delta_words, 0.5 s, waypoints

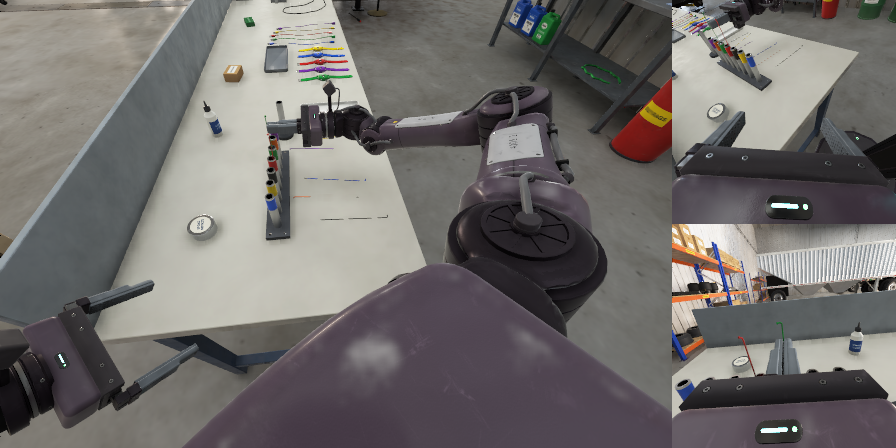R -157 373 570, -99 -1 -10, -10 0 99, 1. L -246 382 110, 50 56 66, 68 23 -70, 110. Camera 549, 0 81 59, 100 0 0

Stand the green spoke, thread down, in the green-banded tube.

R right 1 down 13 tipaway 0 open 15 L right 0 tipaway 0
